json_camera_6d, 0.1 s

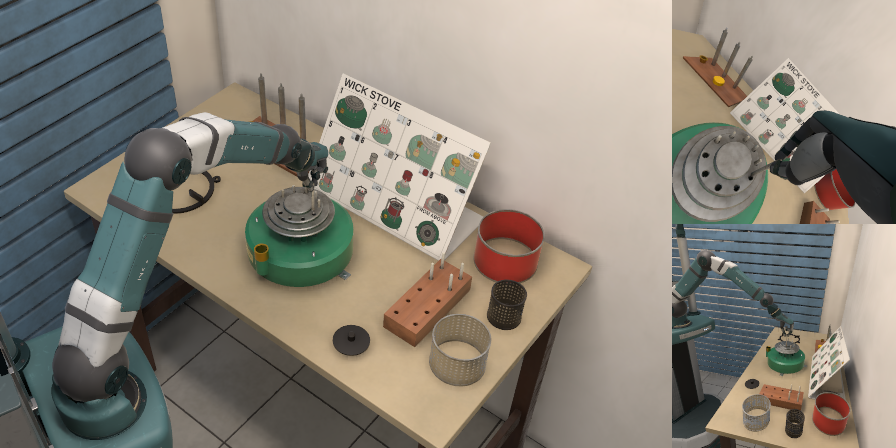R -50 -87 1795, 3 68 73, 53 -63 56, 0, tips 15 38 124, 16 55 125, 6 44 65. Base. Camera 1427, 0 -71 -70
{"arm": {"position": [-0.050, -0.087, 1.795], "rotation": [-0.846, -0.373, 0.381, 0.532, -0.632, 0.563], "gripper": 0.000, "thumb": [0.015, 0.038, 0.124], "index": [0.016, 0.055, 0.125], "middle": [0.006, 0.044, 0.065]}, "base": [0.000, 0.000, 0.000]}

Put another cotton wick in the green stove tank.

{"arm": {"position": [-0.049, -0.082, 1.797], "rotation": [-0.847, -0.373, 0.380, 0.531, -0.633, 0.563], "gripper": 0.000, "thumb": [0.016, 0.044, 0.122], "index": [0.017, 0.048, 0.123], "middle": [0.006, 0.044, 0.065]}, "base": [0.000, 0.000, 0.000]}
